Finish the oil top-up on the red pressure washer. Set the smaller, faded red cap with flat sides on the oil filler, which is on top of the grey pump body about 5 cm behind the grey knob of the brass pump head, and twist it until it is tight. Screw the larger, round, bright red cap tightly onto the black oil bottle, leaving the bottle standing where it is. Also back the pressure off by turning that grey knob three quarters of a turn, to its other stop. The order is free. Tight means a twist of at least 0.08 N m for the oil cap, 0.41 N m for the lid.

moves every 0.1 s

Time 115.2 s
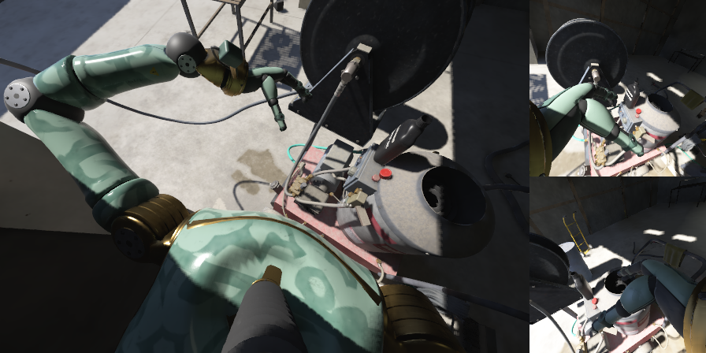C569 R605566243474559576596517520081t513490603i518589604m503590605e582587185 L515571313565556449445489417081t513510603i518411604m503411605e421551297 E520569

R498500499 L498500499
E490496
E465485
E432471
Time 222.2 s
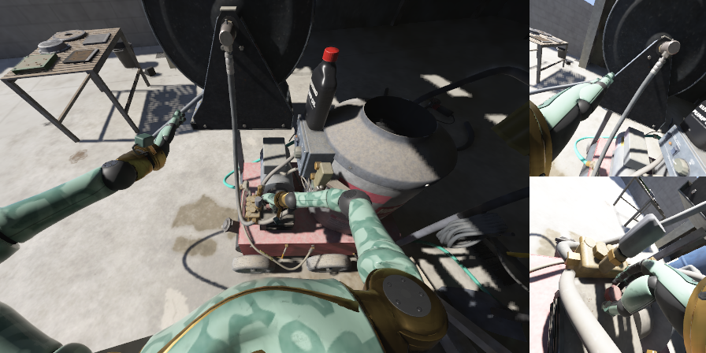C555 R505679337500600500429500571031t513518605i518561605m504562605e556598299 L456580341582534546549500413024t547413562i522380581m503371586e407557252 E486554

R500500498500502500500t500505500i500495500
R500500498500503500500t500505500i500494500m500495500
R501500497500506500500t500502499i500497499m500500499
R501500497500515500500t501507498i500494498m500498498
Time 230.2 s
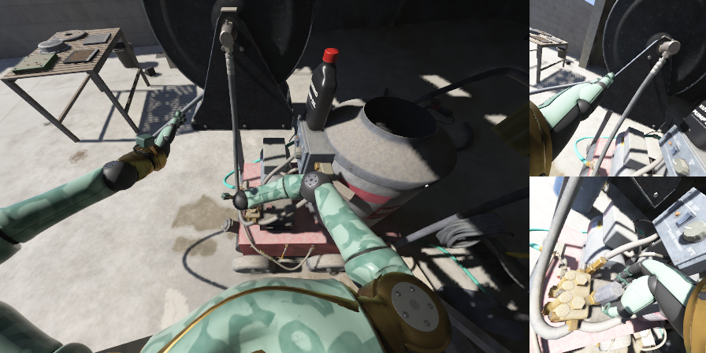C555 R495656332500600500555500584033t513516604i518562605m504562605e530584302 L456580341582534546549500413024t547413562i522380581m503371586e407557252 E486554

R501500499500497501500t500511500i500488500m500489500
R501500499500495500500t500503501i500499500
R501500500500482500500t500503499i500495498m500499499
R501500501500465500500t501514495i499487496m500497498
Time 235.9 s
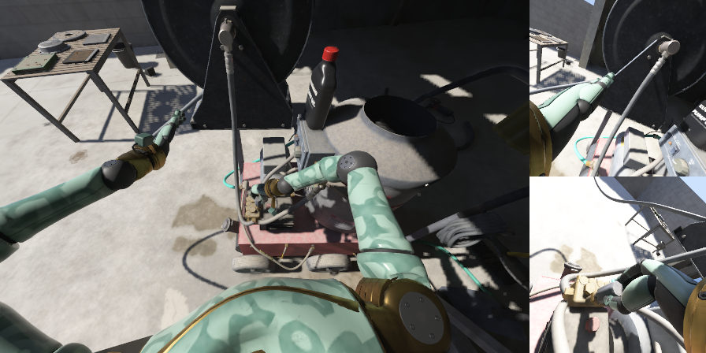C555 R494656333500600500416500555018t516524604i515558605m503552604e547571305 L456580342582534546549500413024t547413562i522380581m503371586e407557253 E486554

R500499500500488500500
hold
hold
hold
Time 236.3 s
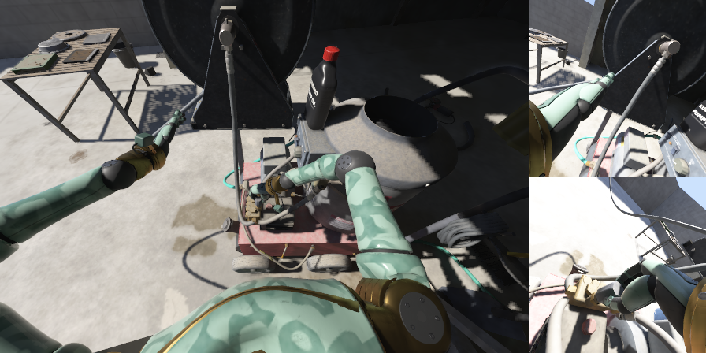C555 R495656333500600500408500539019t515524604i516557605m503553604e546571305 L456580341582534546549500413024t547413562i522380581m503371586e407557252 E486554

R500499500t495527488i502480493
R500499500500499500500t496517494i502487496m500496498
Rt500503500i499498500m500499500
Rt502499500i497501500m500501500
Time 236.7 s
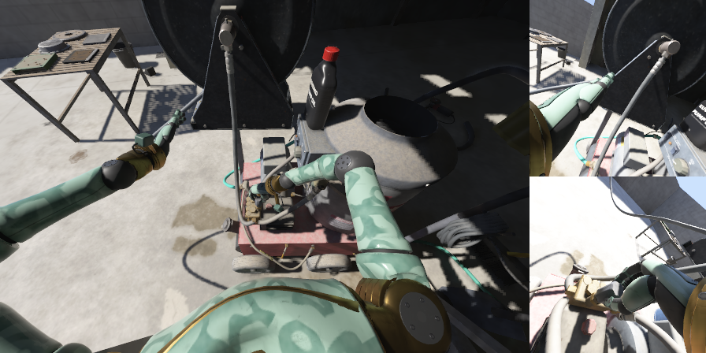C555 R494656333500600500408500538020t513523604i518558605m503553604e546571305 L456580341582534546549500413024t547413562i522380581m503371586e407557252 E486554

R500499499501502500500t502498500i498503500m500503500
R501500499501512500500t501498500i499504500m500504500
R501500499500531500500t500494500i500506500m500507501
R502500498500545500500t499492500i501505500m500508501e505511501
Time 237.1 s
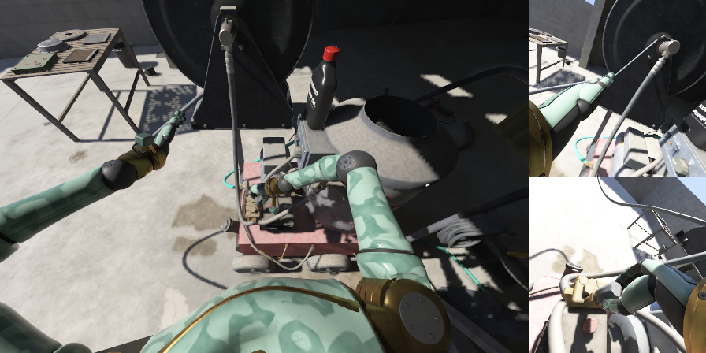C555 R494656333500600500418500558029t514519605i516562605m503558605e547571305 L456580341582534546549500413024t547413562i522380581m503371586e407557252 E486554

R502500497500550500500i501502500
R503500497500551500500t499498500i501500500
R502500497500551500500i501499500
R502500498500551500500
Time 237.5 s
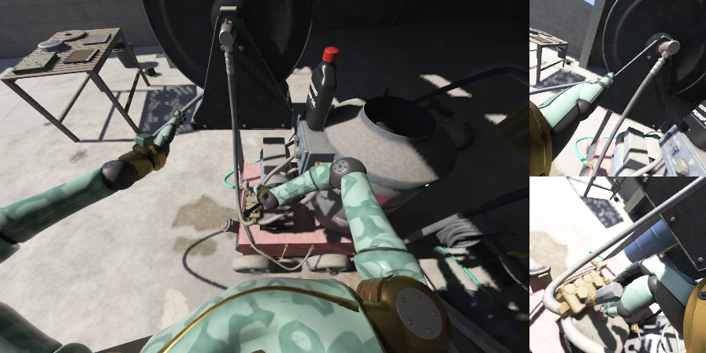C555 R495656332499600500481500598038t513513605i517564605m503563605e543577305 L456580341582534546549500413024t547413562i522380581m503371586e407557252 E486554

R501500498501551500500t500501500i501500500m500501500
R501500497501551500500
R501499497500551500500e468521490
R501499498500549500500
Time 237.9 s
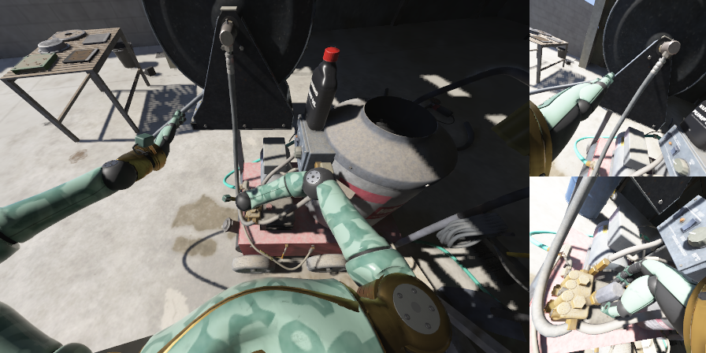C555 R495656332499600500556500583037t513514605i518564605m503564605e529583302 L456580341582534546549500413024t547413562i522380581m503371586e407557252 E486554

R501500498500544500500
R500500499500540500500t500502500i500498500m500498500
R501500498500527500500t500510500i500490500m500490500
R502499498t500512500i500488500m500488500
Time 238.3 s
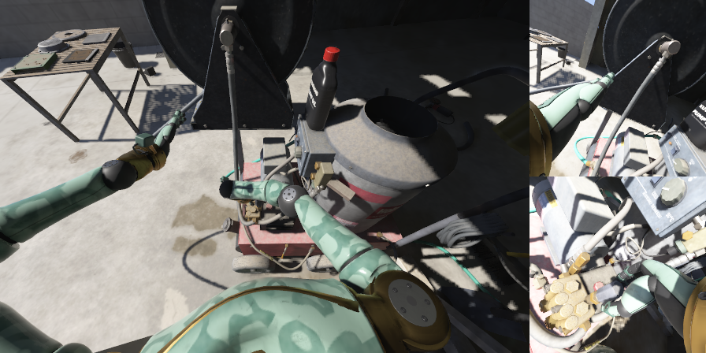C555 R494656331500600500591501542035t513515605i518563605m503563605e517590296 L456580341582534546549500413024t547413562i522380581m503371586e408557252 E486554

R503499499501499500500t500512500i500489500m500489500
R502499499501495500500t500502499i499497499m500502500
R502499500501483500500t501513495i499490496m501502498
R502500501500467500500t502522491i499485494m501498497
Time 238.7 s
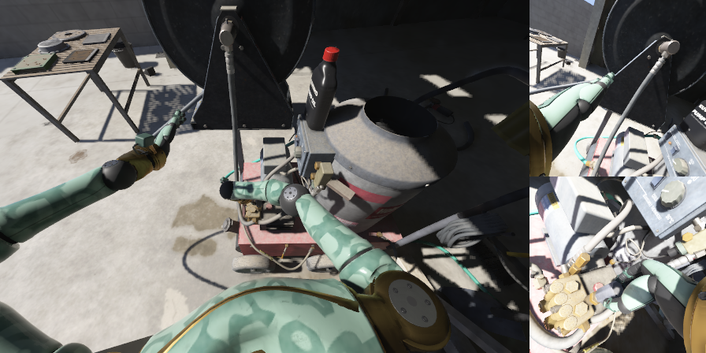C555 R494656331500600501587500549022t513523605i517558606m503556605e520588298 L456580341582534546549500413024t547413562i522380581m503371586e407557252 E486554

R503499500500459500500t501516494i500488496m500498498
R503499501500456500500t500513496i500489497m500499500
R503499502500456500500t498516495i500486496m500499500
R503499501500456500500t497519493i500485495m500498499
